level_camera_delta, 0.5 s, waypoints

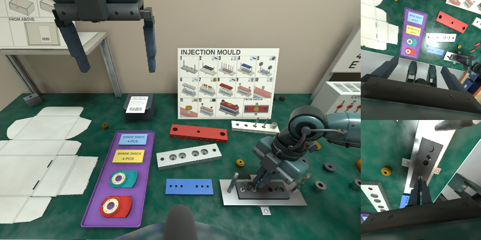R 224 451 234, -20 97 -12, 50 -1 -87, 6. L -111 133 289, 0 100 0, 100 0 0, 110. Base. Head 0 43. Camera 526, 0 68 73, 100 0 0

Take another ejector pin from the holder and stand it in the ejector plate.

R500488499500500500512 L500500500
